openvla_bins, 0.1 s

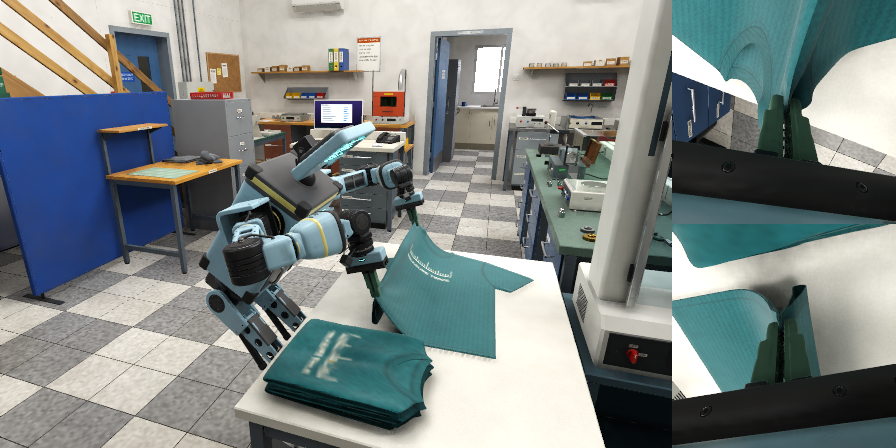R 110 189 1184, 30 93 20, -89 20 41, 4. L 324 -3 1738, 31 93 21, -89 21 41, 4. Base. Camera 696, -1 -95 -32

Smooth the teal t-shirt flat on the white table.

128 123 127 127 129 125 0 127 123 126 127 129 126 0 128 128 128
